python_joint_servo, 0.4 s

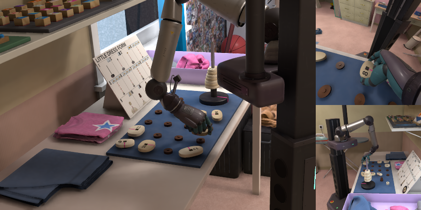R joints -37 71 24 101 144 -62 56, 242 190 58, 25 -32 -91, -78 -63 0, 40, tips 15 9 125, 15 84 125, 7 44 67, -10 41 60, -21 40 54. Torso joints 792. Base. Camera -1131 863 783, 87 -33 -37, -38 -92 -7
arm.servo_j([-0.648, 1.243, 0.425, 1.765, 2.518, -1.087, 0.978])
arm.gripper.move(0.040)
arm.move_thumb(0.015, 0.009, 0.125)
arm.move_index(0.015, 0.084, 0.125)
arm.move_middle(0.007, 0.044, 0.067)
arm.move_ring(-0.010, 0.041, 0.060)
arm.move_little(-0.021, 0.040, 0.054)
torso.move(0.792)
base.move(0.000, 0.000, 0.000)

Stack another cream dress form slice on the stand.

arm.servo_j([-0.579, 0.983, 0.425, 1.982, 2.329, -1.152, 0.768])
arm.gripper.move(0.025)
arm.move_thumb(0.016, 0.015, 0.124)
arm.move_index(0.015, 0.080, 0.125)
